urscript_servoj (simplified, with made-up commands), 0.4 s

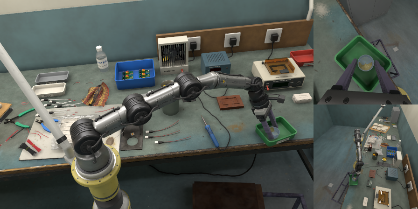R joints 26 77 -4 42 -31 52 -108, 594 -399 25, 8 -49 -87, -99 -15 0, 54. Camera -267 -601 942, 52 52 -68, 65 -75 -7
servoj([0.4541, 1.3455, -0.0695, 0.7276, -0.5491, 0.8991, -1.8834])
rq_move(84)

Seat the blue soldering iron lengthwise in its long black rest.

servoj([0.4467, 1.2243, -0.0673, 0.8165, -0.5198, 0.9434, -1.8824])
